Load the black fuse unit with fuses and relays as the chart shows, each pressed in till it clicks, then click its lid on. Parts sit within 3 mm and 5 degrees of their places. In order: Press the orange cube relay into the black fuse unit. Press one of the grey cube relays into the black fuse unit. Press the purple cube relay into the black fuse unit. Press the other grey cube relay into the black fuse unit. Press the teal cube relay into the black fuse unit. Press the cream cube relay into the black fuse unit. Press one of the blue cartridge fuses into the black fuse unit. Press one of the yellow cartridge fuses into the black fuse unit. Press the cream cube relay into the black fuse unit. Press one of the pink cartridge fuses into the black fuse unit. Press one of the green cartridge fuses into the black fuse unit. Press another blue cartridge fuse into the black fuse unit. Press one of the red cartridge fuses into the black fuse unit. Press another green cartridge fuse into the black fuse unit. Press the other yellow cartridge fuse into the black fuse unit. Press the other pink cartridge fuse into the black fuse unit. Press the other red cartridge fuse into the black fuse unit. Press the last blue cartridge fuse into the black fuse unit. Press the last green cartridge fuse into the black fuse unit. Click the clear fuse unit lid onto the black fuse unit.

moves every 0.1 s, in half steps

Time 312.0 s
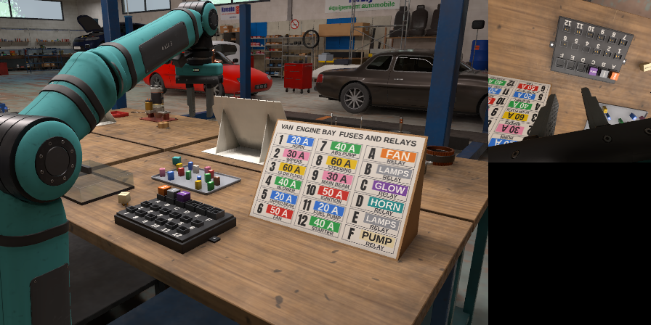C516 R473541503500600500403500524036

R507482490500516500500
hold
hold
hold
hold
B499495497
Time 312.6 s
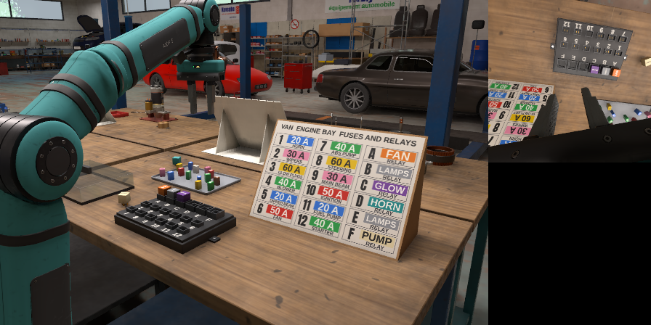C516 R474540503500600500404500529036

B498487493
B497476488
B496467483
B495458478
B494450474
